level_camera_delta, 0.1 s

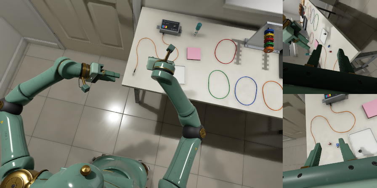R 88 761 393, 1 77 64, 98 11 -15, 45. L -115 763 306, 86 51 1, -51 86 -3, 40. Camera 917, 1 96 28, 100 -1 0

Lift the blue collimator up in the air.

R501519499500500500500 L500518500
